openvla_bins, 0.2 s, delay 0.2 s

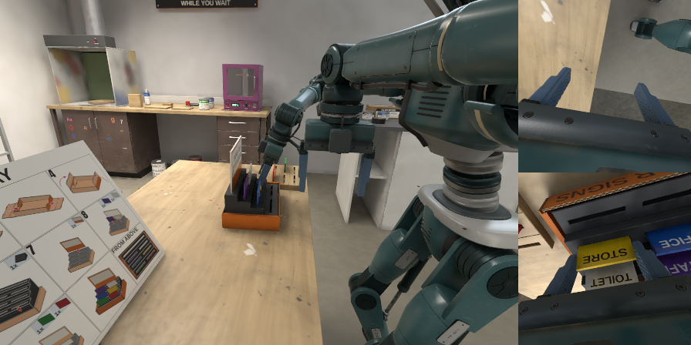R 8 12 833, -36 86 35, -7 35 -93, 79. L 134 26 482, -1 94 35, 99 7 -14, 94. Base. Camera 399, 2 -93 -36

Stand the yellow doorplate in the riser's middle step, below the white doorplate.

128 128 128 127 128 128 215 128 128 128 128 128 128 219 128 128 128
